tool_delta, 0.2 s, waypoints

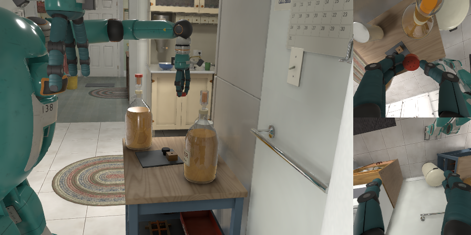R -174 84 529, 0 100 -1, -6 1 100, 126, tips 0 -75 146, 12 74 147, -12 74 147. L 27 253 1235, 1 100 0, -31 1 -95, 30, tips 0 23 145, 12 -23 146, -12 -24 147. Base. Camera 1238, 1 28 96, 100 -3 0

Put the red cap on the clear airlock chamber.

R500500500 L540511471500500494485t500491497i500505498m500509498 B500500500
